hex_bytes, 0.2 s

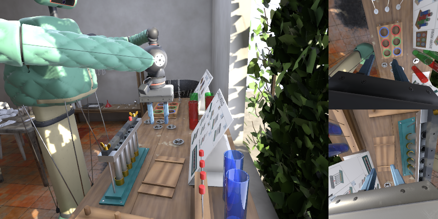R -37 257 640, 1 100 0, -99 0 15, 41. L -78 141 1474, 0 100 0, 85 0 -53, 50. Camera 510, -2 32 95, 100 7 0

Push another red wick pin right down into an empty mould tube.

99E61B7FD7ED7F681AA1B8008008008008008008AE
